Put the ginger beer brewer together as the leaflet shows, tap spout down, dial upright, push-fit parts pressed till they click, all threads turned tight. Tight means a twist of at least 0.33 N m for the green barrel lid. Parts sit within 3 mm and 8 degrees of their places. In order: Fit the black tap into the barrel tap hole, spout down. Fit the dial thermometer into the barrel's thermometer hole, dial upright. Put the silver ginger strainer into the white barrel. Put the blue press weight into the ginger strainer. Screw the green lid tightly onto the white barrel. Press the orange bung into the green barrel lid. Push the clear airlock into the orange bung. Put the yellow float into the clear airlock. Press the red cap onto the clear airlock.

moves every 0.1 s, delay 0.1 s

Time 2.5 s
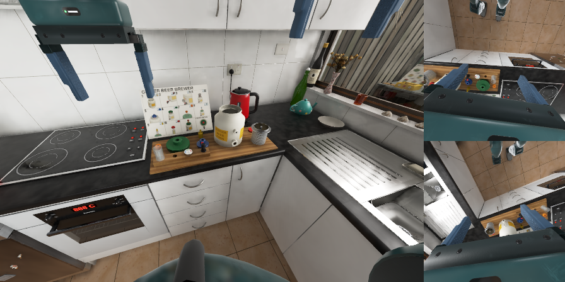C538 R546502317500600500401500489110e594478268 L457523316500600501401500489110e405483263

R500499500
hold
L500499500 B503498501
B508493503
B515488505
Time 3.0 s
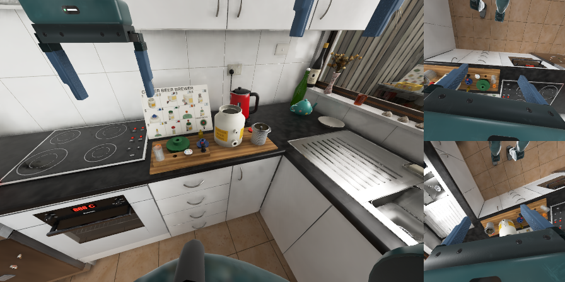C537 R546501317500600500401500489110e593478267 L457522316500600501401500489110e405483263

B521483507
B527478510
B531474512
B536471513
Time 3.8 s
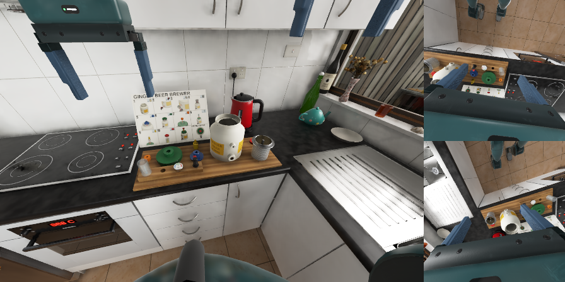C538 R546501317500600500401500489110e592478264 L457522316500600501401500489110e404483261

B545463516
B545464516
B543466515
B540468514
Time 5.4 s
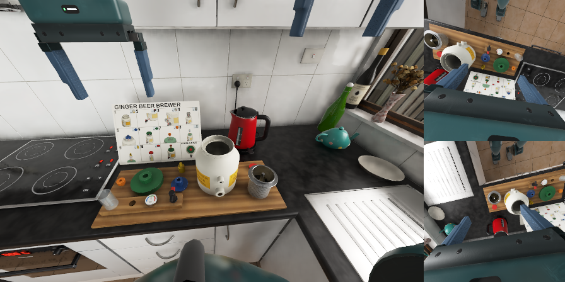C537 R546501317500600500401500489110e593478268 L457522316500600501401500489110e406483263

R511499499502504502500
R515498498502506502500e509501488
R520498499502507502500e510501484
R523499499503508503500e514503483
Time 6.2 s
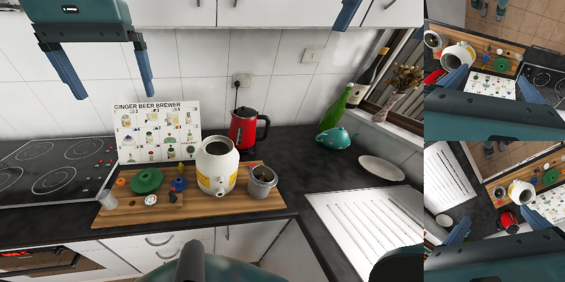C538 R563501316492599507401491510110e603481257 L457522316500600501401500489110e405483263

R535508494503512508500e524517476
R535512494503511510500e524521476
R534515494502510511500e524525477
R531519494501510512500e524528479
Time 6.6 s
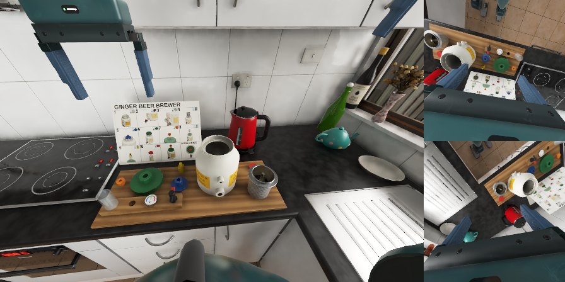C538 R578505313480597514406477525110e614488246 L457522316500600501401500489110e405483263

R527523495501509513500e524531481
R522527496500507513500e523534485
R516531498499505514500e521538490
R508532501499503515500e519540495
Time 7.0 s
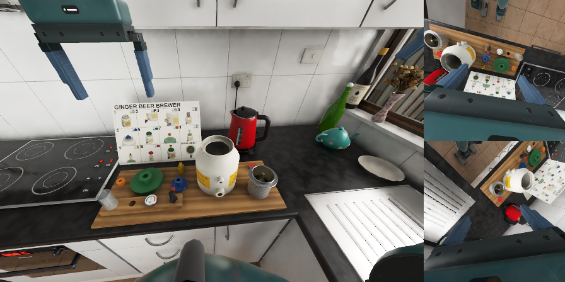C538 R589516311463591518416459536110e624502238 L457522316500600501401500489110e405483263

R499533503499501515500e517541500
R490533505498498514500
R482532506498496514500e511538512
R473530507498494513500e509539516
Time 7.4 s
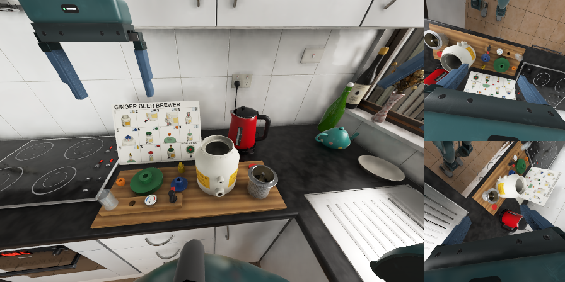C538 R587530312444581516427442537110e631519238 L457522316500600501401500489110e405483263

R467526507498492511500e506536523
R466524507497491508500e503530529
R471524508497490503500e499525531
R477523509498490498500e497520533
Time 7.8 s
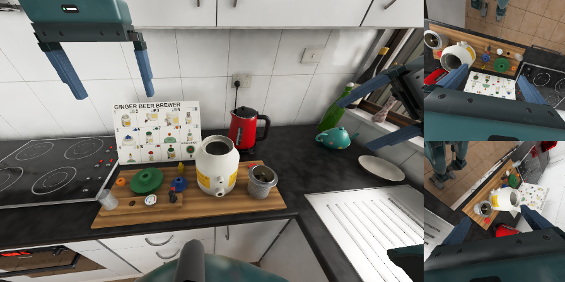C538 R574541315431572506433433531110e634534247 L457522316500600501401500489110e405483263

R479523510498490494500e494514535 Le500499499
R477520510499490492500e492509536
R475517509501489489500e489502537 Le500500500
R476516508501489488500e488497534 Le501500500
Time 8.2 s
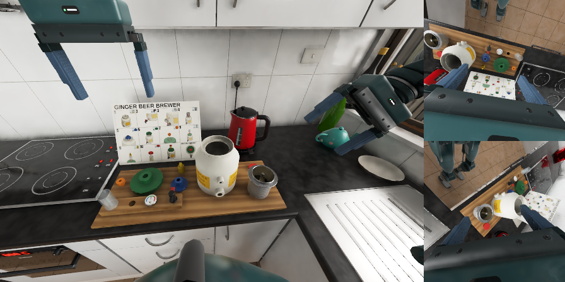C537 R564550319438578494423440521110e632541262 L457522316500600501401500489110e405483263

R479512507502490488500e487493530
R482510507503491487500e486489528
R484508507503492486500e486485526
R486506506504493486500e486484523
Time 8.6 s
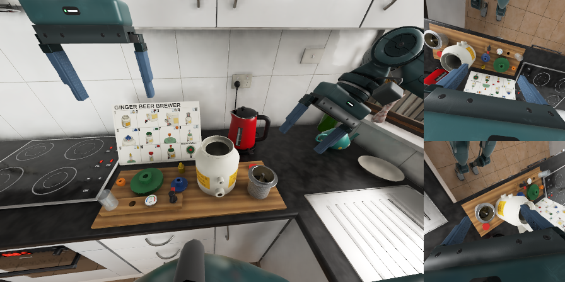C538 R555556322455589489411455507110e626539276 L457523316500600501401500489110e405482263

R489504506504493486500e486482520
R492503506504494486500e486479517
R495501506505496486500e487481514
R497500505505497487500e488482511
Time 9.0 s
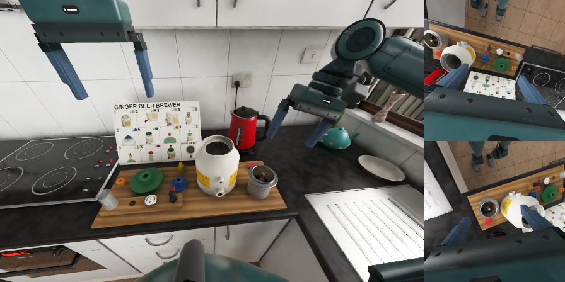C538 R551557325475597491403475496110e620530285 L457522316500600501401500489110e406483263

R498500505504497489500e488481509
R499499505504497490500e490484507
R500498504504498491500e492487505
R500498503503499493500e494489503
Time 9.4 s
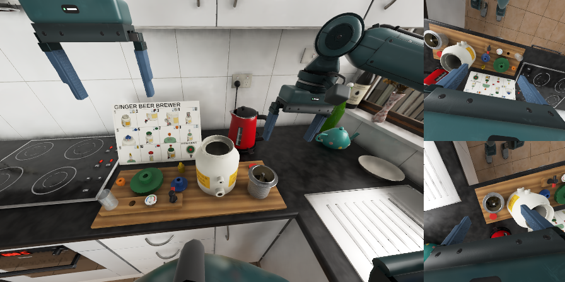C538 R550557327492600497401492490110e615523289 L457522316500600501401500489110e406482263

R501499503502499495500
R501499502502500496500
R500499501501500498500
hold
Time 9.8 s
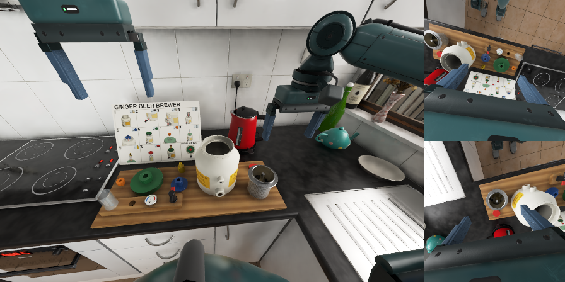C538 R551556328500600500401500490110e613520290 L457522316500600501401500489110e406482263

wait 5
R501500501
hold
hold
R499501501500499500460 L500502500499500500460
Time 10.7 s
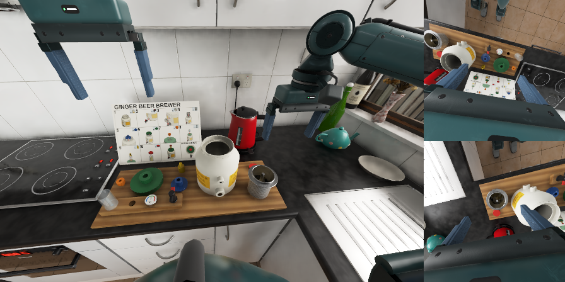C538 R551556328500600500401500489110e613519290 L457522316500600501401500489110e406482263

R493502505500492500460 L501513500497500500460
R486503511500483499460e488495511 L503527501495500499460
R479504518500475499460 L504541502492500499460
R475505522500470500460 L504549503489500499460
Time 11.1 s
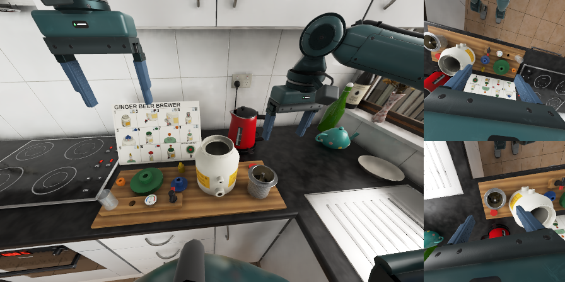C537 R548557331500600500403500477087e610519293 L457528316501600497401500489089e405484265

R473507522500468500460 L505553502488501499461e502518524
R473507522501468500460 L505553502489501499500e503518523
R473506522501467500464 L505553501489500499500e504521525
R474505522500467500500 L505552502489500499500e505523525
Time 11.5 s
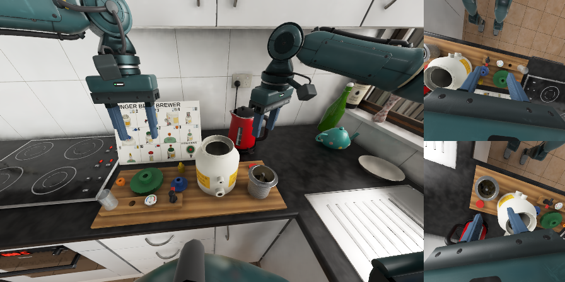C538 R537560340500600500423500436051e600519302 L460550317502598480400500490053e406492275

R473506523500467500500 L505553503489500499500e508526526
R473506523500468500500 L505552503489501498500e509528526
R474506522501468500500 L505551502489501499500
R473506522501467500500 L506551502490500499500
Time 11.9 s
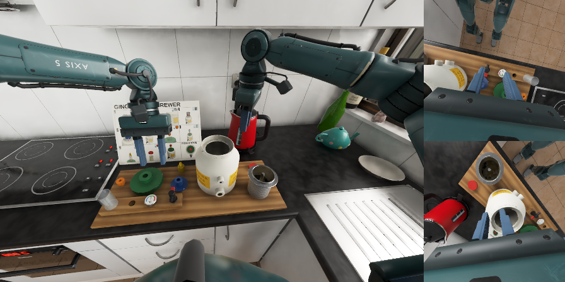C538 R525562350500600500461500408024e587520309 L462572318503593464400500490041e409503286

R470508526501469500500 L505552503491500499500
R467510529500473500500e456503512 L505551503493500499500
R469510528500483500500 L504543503496500499500e506534514
R475510523 L503532503
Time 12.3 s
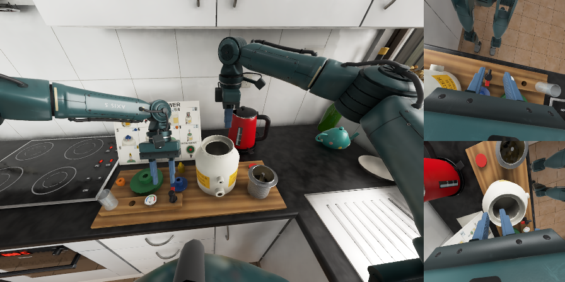C538 R512566360500600500505500400024e571522315 L464595320504587451400500491041e414518296

R483509514 L502520502500500500500
R491508506 L502511501
R496505502
R499503500
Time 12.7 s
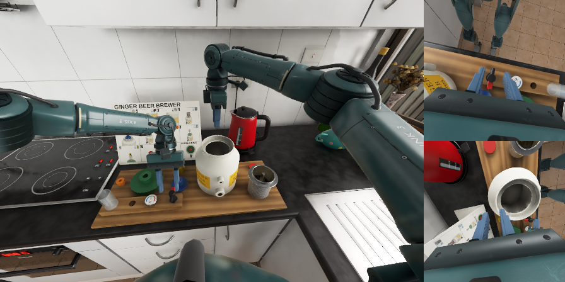C538 R505570367500600500511500401024e559524317 L465605321505586450400500491041e415526299

hold
hold
L500500500
hold
R500501500 L500502500
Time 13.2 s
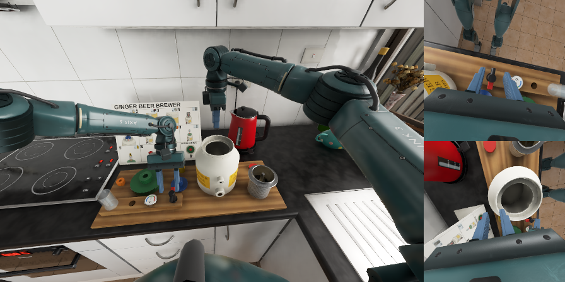C538 R504571367500600500510500401024e559525317 L465605321505587450400500491041e415526299

R500508498 L499512501
R500517496 L499523501
R500525495500499500500 L499530501
R500527496 L500531501
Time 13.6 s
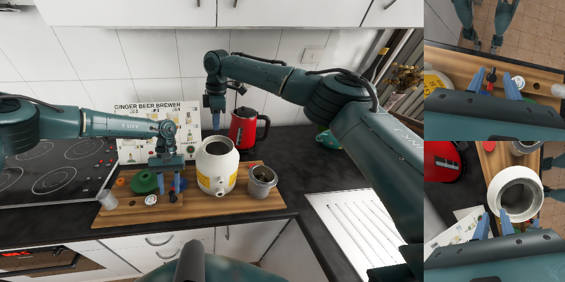C538 R504574366500600500510500401024e561526317 L465610321505586450400500491041e416529300

R501522498 L500523500
R500515499500500500476 L500514500501500500467
R500507500
R500502500 L500502500
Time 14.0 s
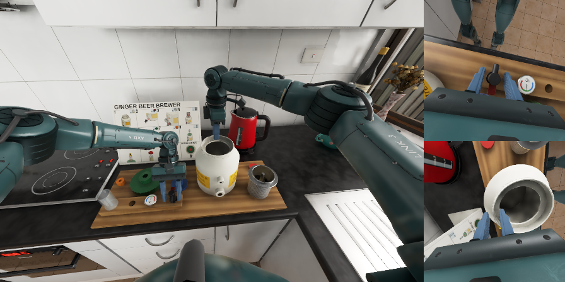C538 R504583365500600500511500401018e563531318 L465620321505587450400500491040e417536301

hold
hold
hold
R500501500 L500498500
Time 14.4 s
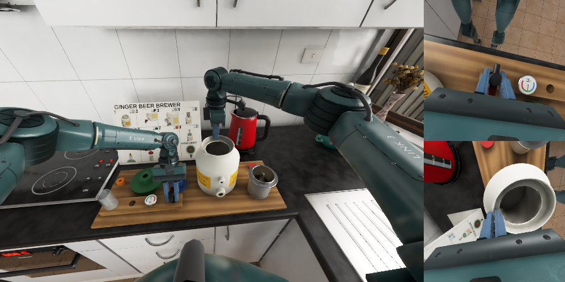C538 R504584365500600500511500401005e563531318 L465620321505587451400500491021e417536301

R500506500 L500491500
R500511500e501502500 L500482500
R500517500 L503477499505500501500
R500522500 L507478498511500501500
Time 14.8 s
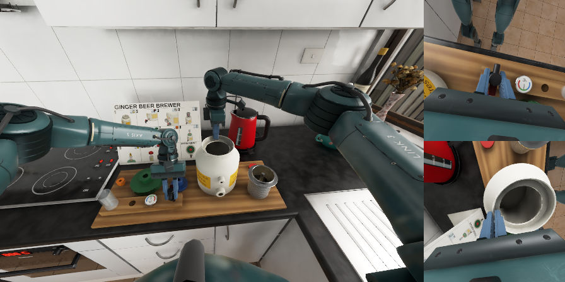C537 R504584366500600501511501401005e563531318 L465615321504587452400500491021e416534301

R500523500499500500500 L511487496518500502500
L514498495522500502500
L516503495524500502500
L516503494525500502500e507476495
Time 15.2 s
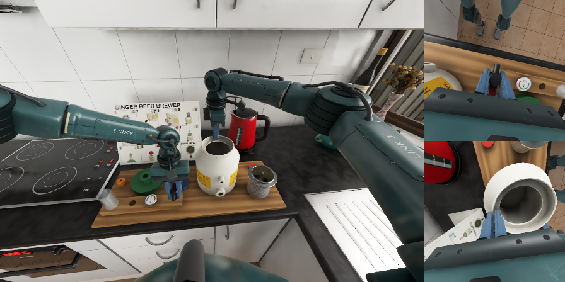C537 R504584366499600502511502401005e563531319 L470611319501598478400499491021e413522298

L516502494525500502500e510480497
L516502495524500502500e514486500
L516502496524500502500e519494504
L517503498525499502500e527496507
